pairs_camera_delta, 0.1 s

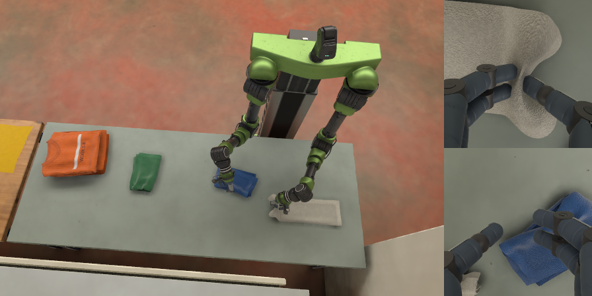R 19 213 1676, -5 62 78, -56 -66 49, 29, tips 0 -24 145, 12 23 146, -12 22 146. L 320 332 1756, -10 50 86, -99 -10 -6, 5, tips 0 11 142, 12 -9 143, -12 -12 144. Base. Camera 2599, 2 -40 -91

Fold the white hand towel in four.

R: position x=+0 y=+0 z=+0 grip=+1 thumb thumb_x=+0 thumb_y=+0 thumb_z=+0 index index_x=+0 index_y=+0 index_z=+0 middle middle_x=+0 middle_y=+1 middle_z=+0 | L: position x=+25 y=-10 z=-25 rotation rx=-0.8 ry=-4.4 rz=+1.4 grip=-5 thumb thumb_x=+0 thumb_y=-18 thumb_z=-9 index index_x=+0 index_y=+11 index_z=-4 middle middle_x=+0 middle_y=+14 middle_z=-6 | base forward=+0 left=+0 turn_left=+0.0
